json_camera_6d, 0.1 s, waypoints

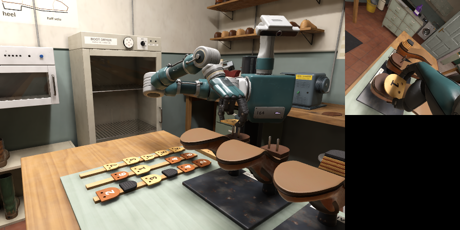R 186 17 703, 0 98 22, 58 18 -80, 54, tips 16 10 124, 24 79 125, 6 79 125, -10 42 58, -21 40 53. Base. Camera 1208, 1 -97 -23
{"arm": {"position": [0.186, 0.017, 0.703], "rotation": [0.815, -0.126, 0.565, 0.579, 0.176, -0.796], "gripper": 0.054, "thumb": [0.016, 0.010, 0.124], "index": [0.024, 0.079, 0.125], "middle": [0.006, 0.079, 0.125], "ring": [-0.010, 0.042, 0.058], "little": [-0.021, 0.040, 0.053]}, "base": [0.000, 0.000, 0.000]}

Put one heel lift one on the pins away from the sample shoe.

{"arm": {"position": [0.207, 0.024, 0.704], "rotation": [0.812, -0.136, 0.567, 0.583, 0.174, -0.793], "gripper": 0.039, "thumb": [0.016, 0.016, 0.124], "index": [0.023, 0.076, 0.125], "middle": [0.006, 0.075, 0.125], "ring": [-0.010, 0.043, 0.056], "little": [-0.021, 0.041, 0.053]}, "base": [0.000, 0.000, 0.000]}
